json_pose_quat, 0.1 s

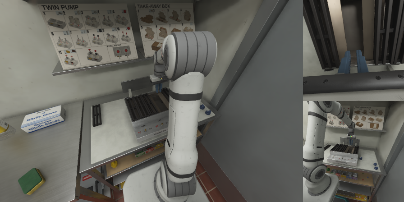R 536 -131 1091, 1 -1 -100, -3 100 -1, 13. Base. Camera 1 121 1542, 68 -25 -68, -35 -94 0
{"arm": {"position": [0.536, -0.131, 1.091], "rotation": [0.003, -0.017, 1.000, -0.003], "gripper": 0.013}, "base": [0.000, 0.000, 0.000]}

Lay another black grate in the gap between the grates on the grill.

{"arm": {"position": [0.547, -0.067, 1.091], "rotation": [0.011, -0.017, 1.000, -0.001]}}
